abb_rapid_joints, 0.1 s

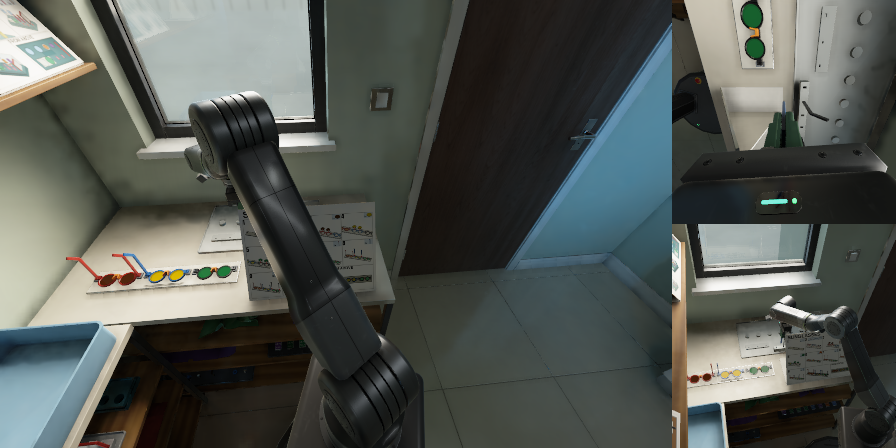R joints -51 53 58 0 69 -61, 507 455 214, 0 0 -100, 92 39 0, 4. Torso joints 493. Base. Head 12 42. Camera -87 20 781, 72 16 -67, 21 -98 0
MoveAbsJ [-51.4,52.9,57.8,0.1,69.1,-61.3], vmax, fine, tool0;
g_MoveTo 4.3;
Set_torso [492.9];
Set_base [0.0,0.0,0.0];
Set_head [12.3,42.3];

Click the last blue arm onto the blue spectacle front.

MoveAbsJ [-55.4,54.4,54.9,0.1,70.5,-33.8], vmax, fine, tool0;
g_MoveTo 0.3;
Set_base [-0.1,0.0,0.0];
